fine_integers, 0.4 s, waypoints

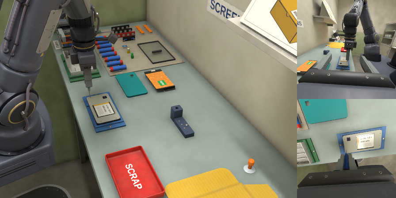R 322 -63 79, 0 0 -100, -27 -96 0, 12. L 371 100 163, -21 -98 0, -98 21 0, 94. Base. Camera -14 -908 640, 46 68 -58, 83 -55 1
32151,-6321,7857,-31108,4344,51,1212,37121,10015,16333,10512,-13001,10592,9362,0,0,0

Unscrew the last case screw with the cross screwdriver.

32112,-6274,7916,-26026,17604,71,32,37118,10031,16382,10652,-13027,10616,9362,8,15,2
